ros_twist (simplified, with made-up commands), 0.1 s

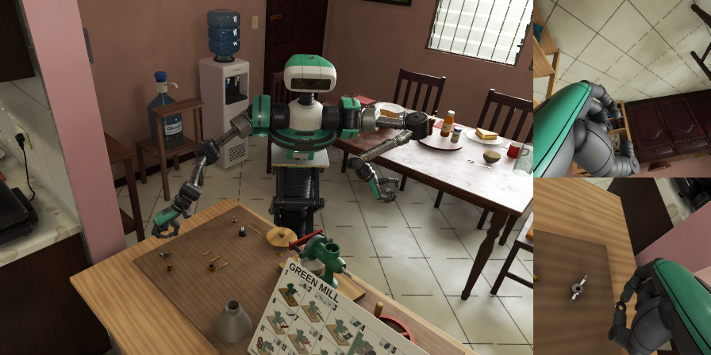R 573 -552 54, -1 0 -100, 21 -98 0, 5, tips 18 33 107, 19 59 108, 6 45 64, -10 42 58, -22 41 52. L 394 373 180, 18 98 0, -15 2 99, 18, tips 17 -24 107, 17 -70 108, 6 -44 74, -9 -40 66, -21 -39 60. Base. Camera 1700 -208 1026, -85 2 -52, 0 100 4

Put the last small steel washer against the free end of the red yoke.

right_twist: {linear: {x: 0.000, y: 0.000, z: 0.000}, angular: {x: 0.00, y: 0.00, z: 0.00}}
right_gripper: {position: 0.000}
right_thumb: {thumb_x: 0.000, thumb_y: 0.000, thumb_z: 0.000}
right_index: {index_x: 0.000, index_y: 0.000, index_z: 0.000}
right_middle: {middle_x: 0.000, middle_y: 0.000, middle_z: 0.000}
right_ring: {ring_x: 0.000, ring_y: 0.000, ring_z: 0.000}
right_little: {little_x: 0.000, little_y: 0.000, little_z: 0.000}
left_twist: {linear: {x: 0.000, y: 0.000, z: 0.000}, angular: {x: 0.00, y: 0.00, z: 0.00}}
left_gripper: {position: 0.018}
left_thumb: {thumb_x: 0.000, thumb_y: 0.000, thumb_z: 0.000}
left_index: {index_x: 0.000, index_y: 0.000, index_z: 0.000}
left_middle: {middle_x: 0.000, middle_y: 0.000, middle_z: 0.000}
left_ring: {ring_x: 0.000, ring_y: 0.000, ring_z: 0.000}
left_little: {little_x: 0.000, little_y: 0.000, little_z: 0.000}
cmd_vel: {linear: {x: 0.000, y: 0.000}, angular: {z: 0.00}}
